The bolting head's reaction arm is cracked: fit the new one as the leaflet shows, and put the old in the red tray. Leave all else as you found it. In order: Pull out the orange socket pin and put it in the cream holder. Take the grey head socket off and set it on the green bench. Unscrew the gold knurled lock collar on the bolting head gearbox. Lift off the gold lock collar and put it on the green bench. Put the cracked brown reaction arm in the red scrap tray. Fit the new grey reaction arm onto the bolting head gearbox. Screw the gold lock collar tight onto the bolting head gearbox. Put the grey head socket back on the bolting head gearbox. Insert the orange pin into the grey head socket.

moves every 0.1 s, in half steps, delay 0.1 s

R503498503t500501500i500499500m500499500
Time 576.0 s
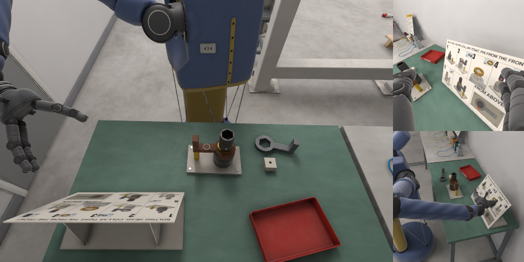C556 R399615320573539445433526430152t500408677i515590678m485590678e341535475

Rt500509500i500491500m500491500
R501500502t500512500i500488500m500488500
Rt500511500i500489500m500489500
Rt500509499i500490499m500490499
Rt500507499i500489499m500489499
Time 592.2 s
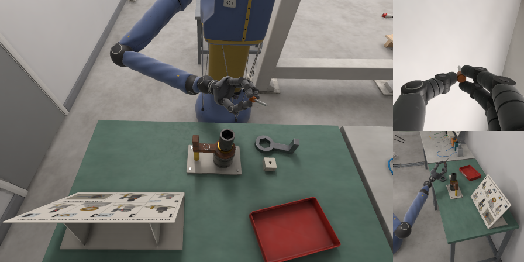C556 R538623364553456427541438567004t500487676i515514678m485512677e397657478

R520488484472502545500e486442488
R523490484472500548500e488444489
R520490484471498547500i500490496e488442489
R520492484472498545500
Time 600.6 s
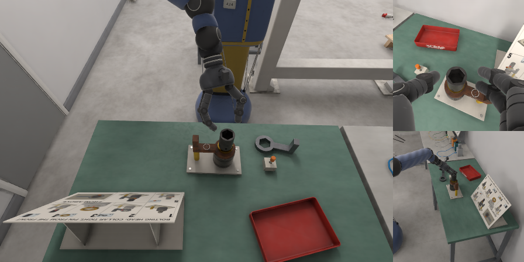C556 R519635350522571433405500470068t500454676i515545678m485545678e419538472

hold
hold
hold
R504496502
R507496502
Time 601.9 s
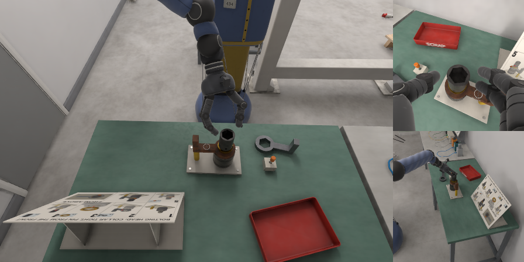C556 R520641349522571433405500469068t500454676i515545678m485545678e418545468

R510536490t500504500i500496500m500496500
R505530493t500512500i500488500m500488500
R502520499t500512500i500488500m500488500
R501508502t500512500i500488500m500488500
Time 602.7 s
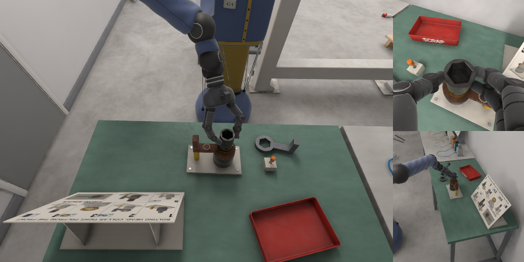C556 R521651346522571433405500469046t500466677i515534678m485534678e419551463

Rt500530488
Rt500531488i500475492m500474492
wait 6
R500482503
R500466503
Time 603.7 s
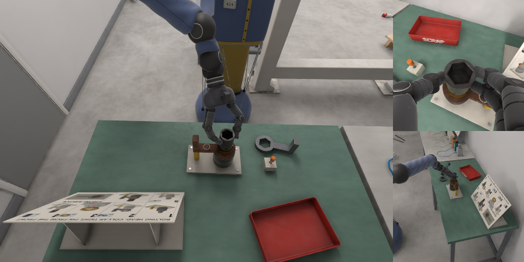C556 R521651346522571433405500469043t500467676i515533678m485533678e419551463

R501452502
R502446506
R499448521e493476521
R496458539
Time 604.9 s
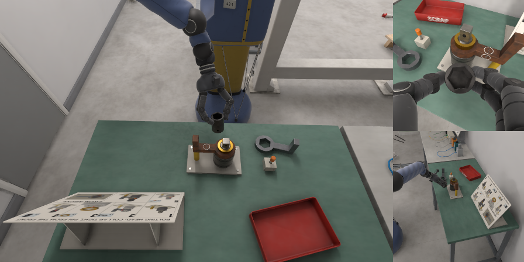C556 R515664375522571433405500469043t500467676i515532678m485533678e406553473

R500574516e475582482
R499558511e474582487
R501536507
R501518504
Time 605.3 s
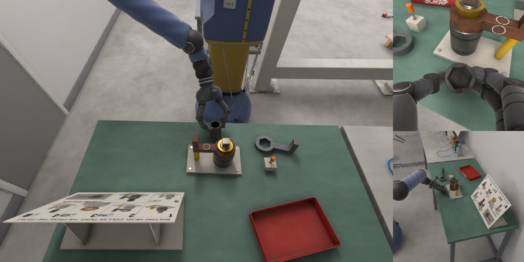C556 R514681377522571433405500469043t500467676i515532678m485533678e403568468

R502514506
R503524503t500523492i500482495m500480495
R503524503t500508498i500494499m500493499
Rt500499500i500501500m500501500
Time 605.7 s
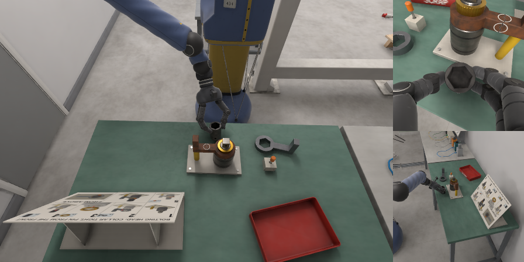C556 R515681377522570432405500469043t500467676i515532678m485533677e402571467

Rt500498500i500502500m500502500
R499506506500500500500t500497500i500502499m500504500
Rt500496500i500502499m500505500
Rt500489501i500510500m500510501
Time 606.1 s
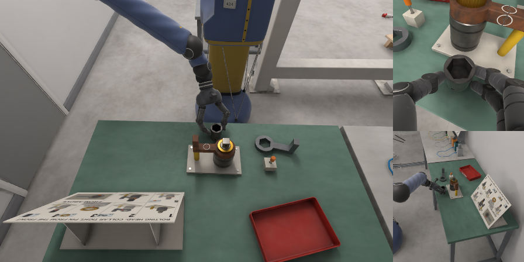C556 R515685377522571433405500469049t500464676i515536678m485535678e402572467

hold
Ri500507500m500507500
Ri500502500
hold
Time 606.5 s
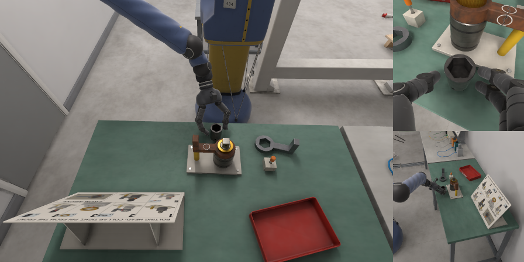C556 R515685378522571433405500469068t500454677i515545678m485544678e402572467

hold
R501476504
R499452508
R500432513e492462525
R502422512503504497500t500501500e494458525
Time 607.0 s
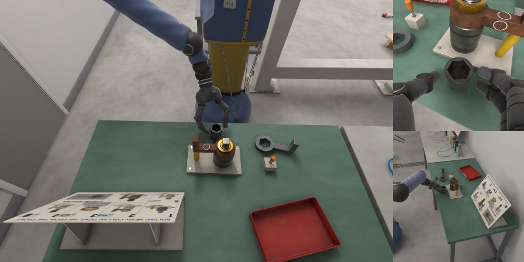C556 R514680378522571433405500469069t500454677i515545678m485545678e401570469

R504422492516524482500t500506499i500496500m500496500e499486508
R507432471532548467500t500502500i500498500m500498500e514492489
R509448460540562460500t500507499i500494500m500494500e537482473
R512456457540568460500t500498500i500500501m500500501e548478467
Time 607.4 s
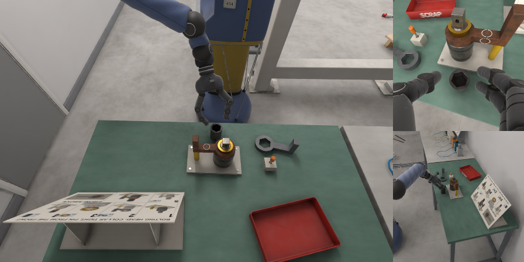C556 R514664377520576438402516488063t500457676i515543678m485543678e402564470

R511462460540572463500i500501500m500501500e551482464
R510464464539574466500i500502500m500502500e556488461
R510468464537576470500e563482460
R510472461536578474500e570478459
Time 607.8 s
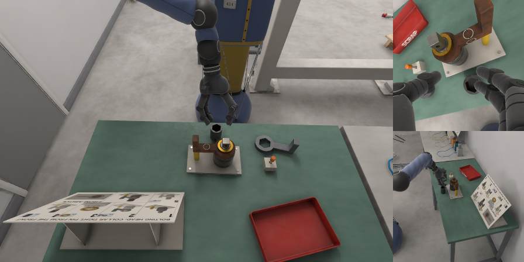C556 R516656368515588454420538547064t500456676i515543678m485543678e413559463

R510470461534580478500
R511472463532580482500
R510476461531582488500e591478457
R510474458531584491500e612452464
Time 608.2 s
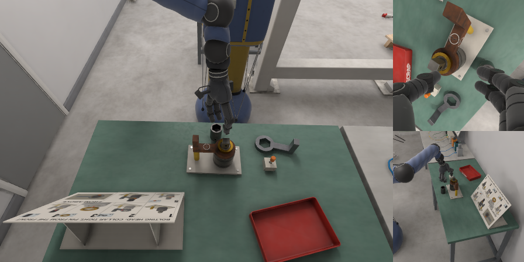C556 R517651360509596472470530591065t500455676i515543678m485543678e428556454

R513470456528584493500e625452467
R512474452526582497500e627480460
R511482450522574502500e635492458
R509494454519562505500e636496465
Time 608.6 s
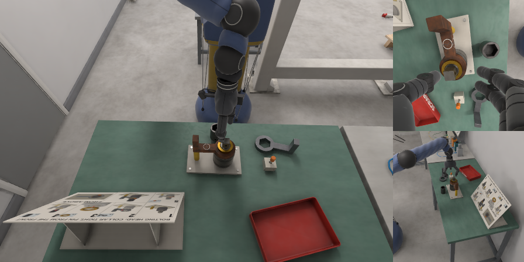C556 R519646350503600491533507594065t500455676i515543678m485543678e453547447

R507506471511538504500e591504479
R504514492
R498510501498502501500
hold
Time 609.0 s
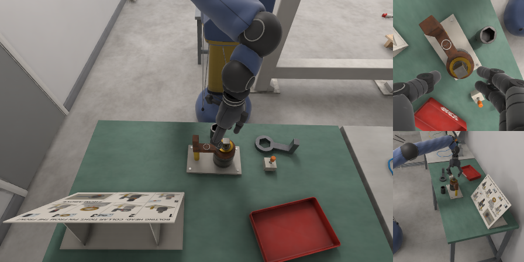C556 R520647343500600501560499580065t500455676i515543678m485543678e472546442

hold
hold
hold
R504516505
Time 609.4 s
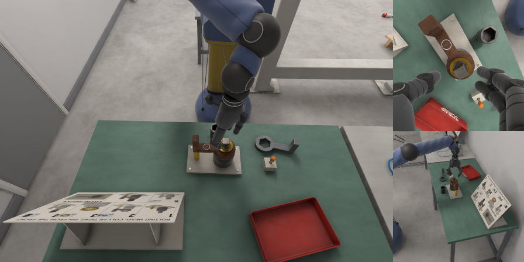C556 R521648343500600500560499580065t500455676i515543678m485543678e472547442

R505534506
R505540503
R505536503
R504532505
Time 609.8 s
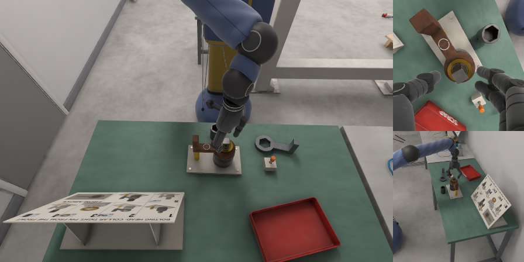C556 R521654343500600501560500580065t500455676i515543678m485543678e470550441

R503526503t500504500i500496500m500496500
R501522502t500505500i500495500m500495500
R503520503i500495500m500495500
R503512503t500505500i500495500m500495500
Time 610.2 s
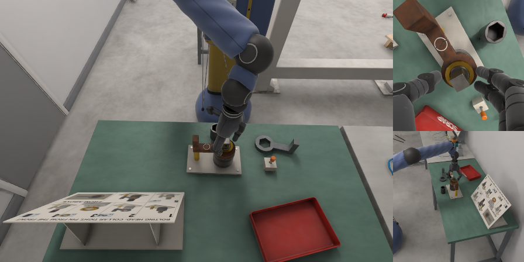C556 R521661343500600500560500580060t500458676i515541678m485541678e469554439

Rt500505500i500495500m500495500
Ri500495500m500495500
Rt500500501i500499500m500499500
Rt500512497i500491498m500491498
Rt500524493i500482495m500482495
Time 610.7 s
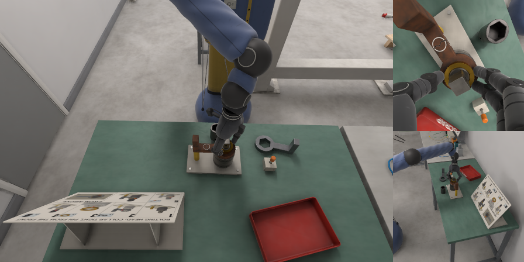C556 R521663344500600500560500580050t500463677i515536678m485536678e468555439

Rt500533488i500475492m500475492
Rt500531489i500475493
Rt500532489i500474493m500474493
R503496503498498501500
R503496503498494501500
R501496502500488500500
R501496502500480500500
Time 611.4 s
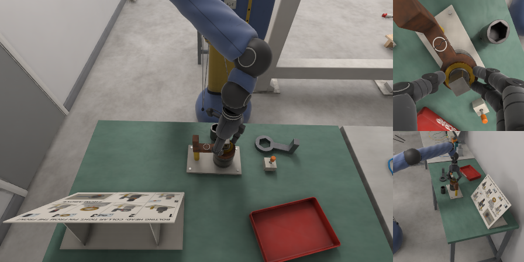C556 R521663344500600500559500581048t500465676i515535678m485535678e468555439

R503496503500472500500
R503496503500460500500
R504496502498448501500e520486502
R504496502498428501500
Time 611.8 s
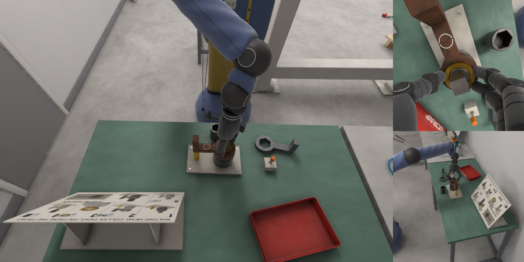C556 R521663343500600500540499592048t500465676i515535678m485535678e469553440

R504496502500416500500
R504496502500444500500
R501496502498480501500
R501496502
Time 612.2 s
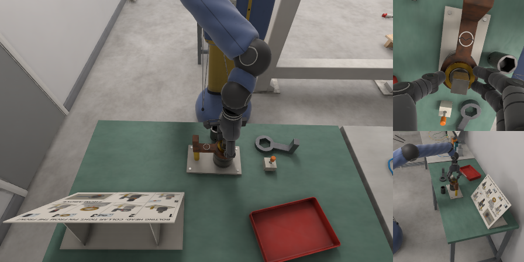C556 R522663344500600501491500600048t500465676i515535678m485535678e473548441

hold
R501496502500498500500t500524492i500480495m500480495
R501496502500482500500t500508498i500493499m500493499e504514492
R503496503500468500500t500499500i500501500m500501500e497522490
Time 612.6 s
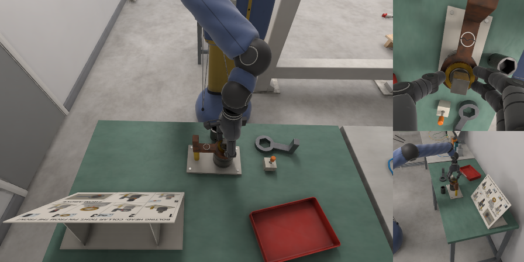C556 R522663344500600500488500599048t500465676i515535678m485535678e473548442

R502494506500476500500t500498500i500502500m500502500e490524490
R503494510498490501500t500497500i500503500m500503500
R511496517t500497500i500504500m500504500
R523496525t500489500i500511500m500511500
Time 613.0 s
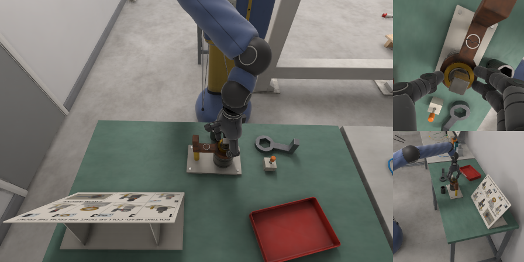C556 R522663344500600500472500596054t500461676i515538678m485537678e470550441

R529498539496500498500t500487500i500511500m500511500
R524502550489500496500t500488500
R509506559481500495500t500496500
R495510563475500492500t500501500
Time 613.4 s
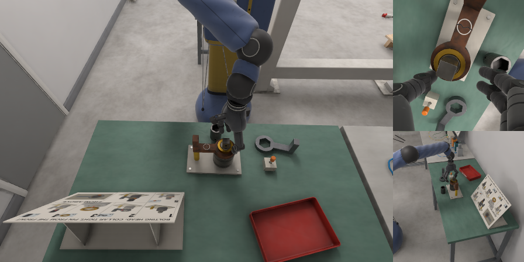C556 R526663352501600496472505596078t500447677i515548678m485548678e463548444

R479508560478500492500t500505500
R463508553485502494500t500509500
R449506533492504496500t500509500
R435504511t500508500
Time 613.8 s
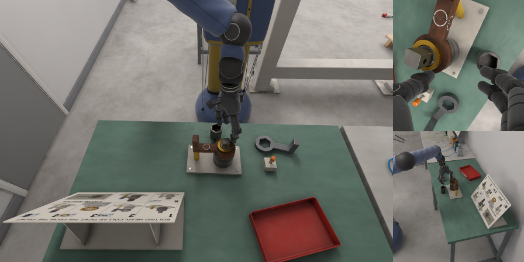C556 R524664364506598479470522593082t500445677i515549678m485549678e441547452

R439506488
R452504469t500499500
R473498457t500497500
R493494449t500493501
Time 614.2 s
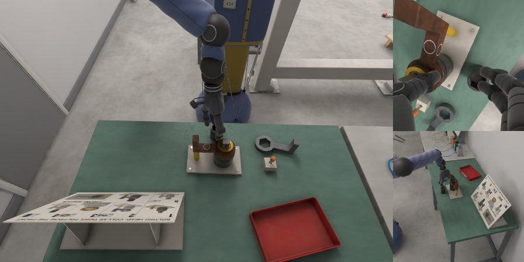C556 R511666362507597478473523593071t500456676i515549678m485549678e432549456

R513494449t500491501
R531496452t500488501
R551496464t500488501e557506469
R563496480t500492500
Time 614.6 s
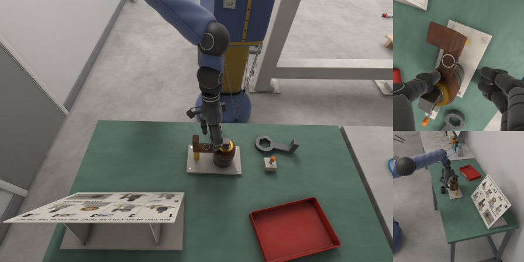C556 R510666351506597479475522594075t500451677i515549678m485549678e438551451

R564494500
R556494519t500502500
R540496537t500503500
R527498550t500505500
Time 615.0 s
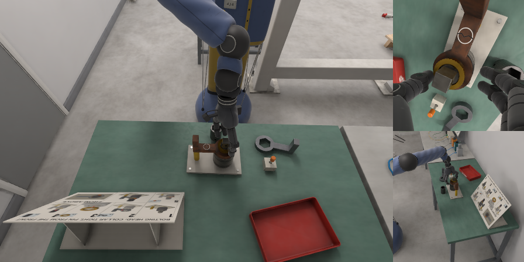C556 R524665350506597478473522594084t500443677i515549678m485549678e447551447

R507498553t500506500
R488498556t500508500e468494518
R466498548t500510500e461494521
R451500534t500509499
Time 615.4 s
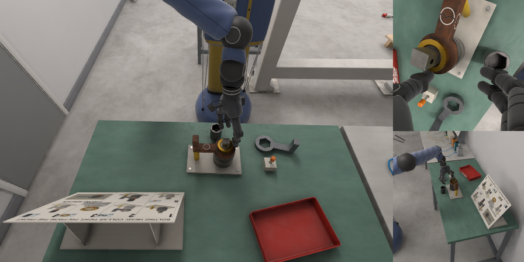C556 R526665361506597478472523593083t500444677i515549678m485549678e443548450

R440502515t500505499
R438504496
R451500478t500498500
R467496462t500497501
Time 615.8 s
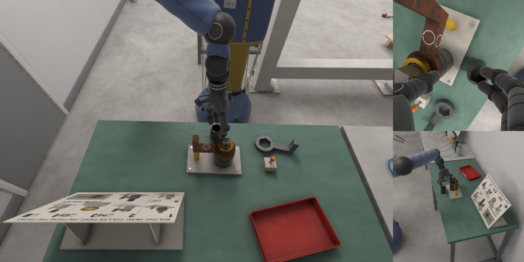C556 R514665365507597478472523593073t500454676i515549678m485549678e433549456

R487494452t500494501
R506496447t500491501e537508476
R525496449t500488501
R546496458t500487501
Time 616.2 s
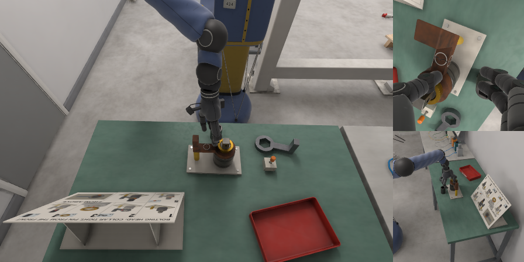C556 R509665355506597478474522594069t500458676i515549678m485549678e435550453

R560496475t500490501
R562496491
R538496500t500501500
Rt500503500
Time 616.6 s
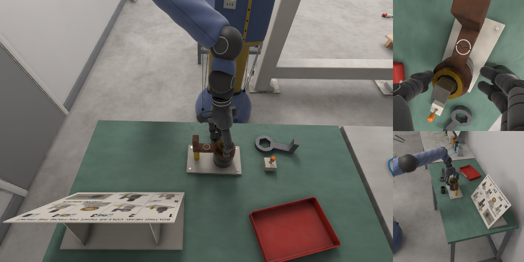C556 R520665348506598479474522594084t500443677i515549678m485549678e446551448

Rt500505500
Rt500505500
Rt500506500
Rt500506499
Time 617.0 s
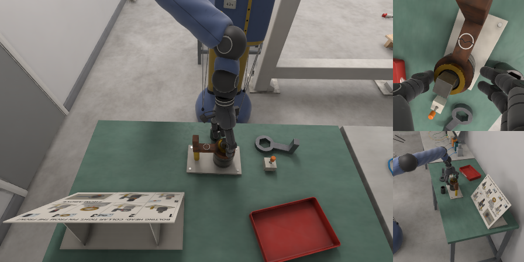C556 R520665348506597478473523594082t500445677i515549678m485549678e446551448

R514496512
R533496525t500506499
R539496538
R527496553t500508500
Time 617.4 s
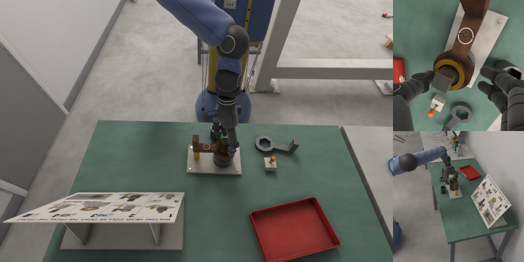C556 R523665350506597478473523594082t500445676i515549678m485549678e447551447

R505496557t500508500e477492513
R484498554t500509500
R467498545
R454500535
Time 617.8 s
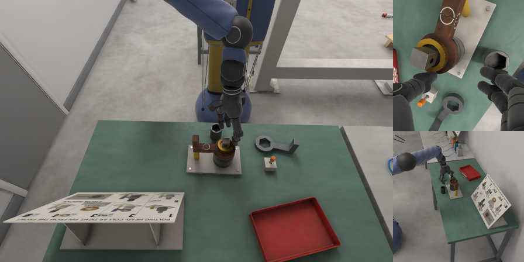C556 R526665361506597478472523593077t500450677i515549678m485549678e443548450

R445500518t500501500
R444500501t500498500
R453496484t500495500
R465494466t500494500e499506498
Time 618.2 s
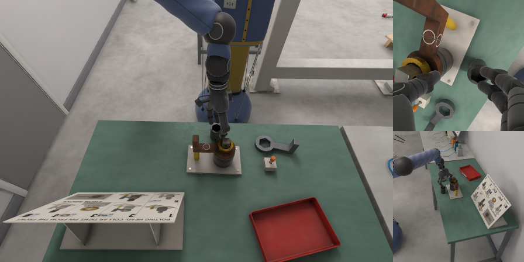C556 R515665365507597478473523593072t500455676i515549678m485549678e433549455

R481494457
R500494449t500491501
R520496448t500490501
R539496456t500488501
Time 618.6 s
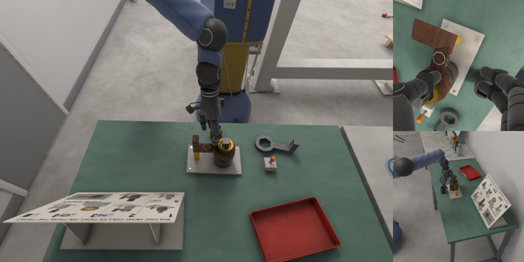C556 R509665356506597479474522594071t500456676i515549678m485549678e435550454

R553496470t500490501
R561494487
R558494505t500501500
R553494521t500503500e527498489
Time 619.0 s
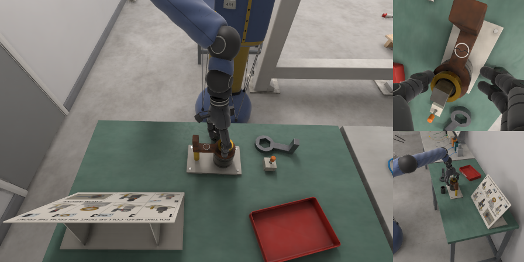C556 R518665348506598479474522594084t500442677i515549678m485549678e445552448

R540496537t500504500e512492498
R524496550t500505500
R505498555t500506499
R487498554t500508499
